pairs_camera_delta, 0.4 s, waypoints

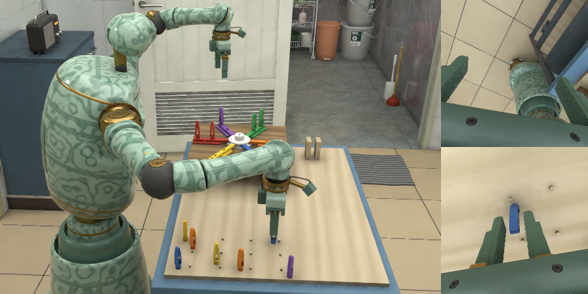R 139 208 1387, 0 89 45, -10 45 -89, 24. L 3 -298 2055, -1 90 45, 21 44 -87, 110. Base. Camera 864, 1 -90 -44

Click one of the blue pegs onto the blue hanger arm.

R: position x=+0 y=+0 z=+0 rotation rx=+0.0 ry=+0.1 rz=+0.0 grip=-24 | L: position x=+0 y=+0 z=+0 | base forward=+0 left=+0 turn_left=+0.0
